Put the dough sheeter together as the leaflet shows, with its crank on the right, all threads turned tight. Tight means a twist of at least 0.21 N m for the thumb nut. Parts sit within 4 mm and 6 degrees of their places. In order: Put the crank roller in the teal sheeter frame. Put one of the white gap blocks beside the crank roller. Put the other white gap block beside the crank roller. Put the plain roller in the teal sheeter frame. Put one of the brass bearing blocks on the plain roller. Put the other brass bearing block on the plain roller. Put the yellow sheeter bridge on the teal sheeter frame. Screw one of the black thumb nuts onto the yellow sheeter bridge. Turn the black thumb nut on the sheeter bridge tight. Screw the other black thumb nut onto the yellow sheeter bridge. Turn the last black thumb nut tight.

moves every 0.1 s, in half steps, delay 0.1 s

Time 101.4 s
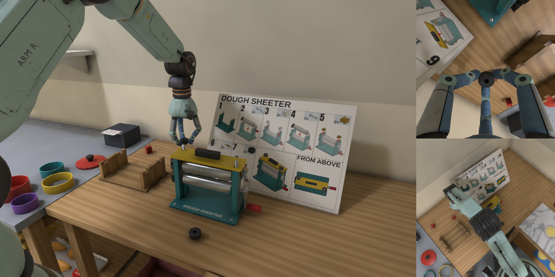C522 R479578435499600500401499510025t500480646i519511646m483510646e442469369

R506448429499466502500
R506446421499466502500
R508448418499466502500
R507456427499468502500
R507464439497472501500
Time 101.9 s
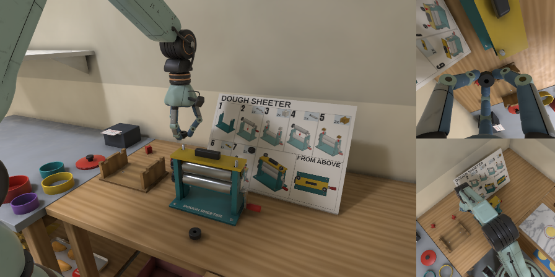C522 R480564414498600500402498478025t500480646i519511646m483510646e436457353

R506474455498480499500
R504482470498486499500
R502490485
hold
R500500500499500502500
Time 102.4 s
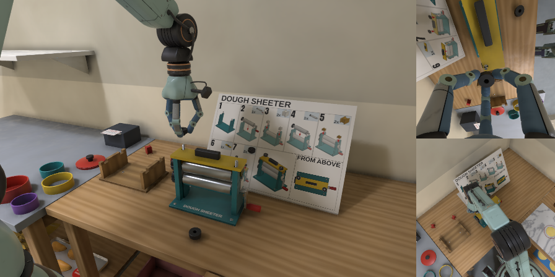C522 R481559405499600499407499464025t500480646i519511646m483510646e434454347

hold
Ri488495495
R499502502
R499506502
R500510500
